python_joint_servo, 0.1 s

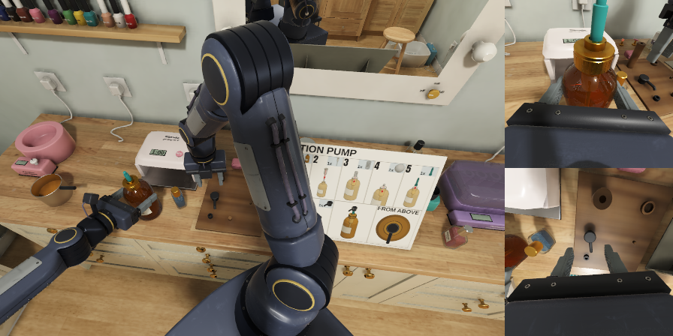R joints -20 34 -32 109 -4 39 34, 435 -245 112, -1 0 -100, -60 -80 0, 54. L joints 33 81 53 99 0 0 -95, 548 -68 103, 39 -86 -34, -91 -41 0, 78. Torso joints 584. Base. Head -42 53. Camera 29 -50 750, 45 -41 -80, -67 -74 0
right.servo_j([-0.353, 0.600, -0.552, 1.903, -0.075, 0.675, 0.590])
right.gripper.move(0.054)
left.servo_j([0.580, 1.409, 0.928, 1.724, -0.001, -0.002, -1.662])
left.gripper.move(0.078)
torso.move(0.584)
base.move(0.000, 0.000, 0.000)
head.move(-0.738, 0.920)

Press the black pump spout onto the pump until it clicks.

right.servo_j([-0.276, 0.686, -0.502, 1.920, -0.081, 0.554, 0.496])
left.servo_j([0.580, 1.409, 0.928, 1.724, -0.001, -0.001, -1.662])
left.gripper.move(0.072)
